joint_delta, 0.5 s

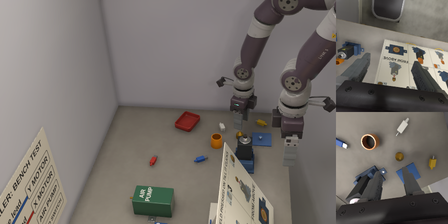R joints 6 48 32 83 -1 17 -164, 455 -235 103, 1 0 -100, -36 -93 0, 46. L joints -18 7 25 120 0 27 18, 336 98 298, 0 0 -100, 0 100 0, 94. Torso joints 910. Base. Camera 459 957 1088, 16 -77 -62, -99 -15 -7

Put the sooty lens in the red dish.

R385388498583515533482484 L500500500500500500499500 B500500500
